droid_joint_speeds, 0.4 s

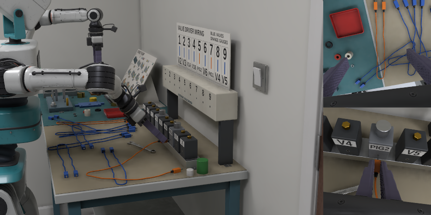R joints 93 26 -111 105 42 -66 94, 583 -77 62, 67 4 -74, 6 -100 0, 13. L joints -14 116 22 100 116 -92 19, 392 437 247, 0 0 -100, 0 -100 0, 128. Torso joints 376. Base. Camera 220 -1800 626, 20 95 -24, 98 -21 -2

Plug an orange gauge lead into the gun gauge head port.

[-0.01, -0.02, 0.01, -0.11, 0.03, 0.06, -0.07, 1.00, -0.01, 0.01, 0.00, -0.01, 0.00, 0.00, 0.00, 0.00, 0.000, 0.000, 0.000, 0.000]
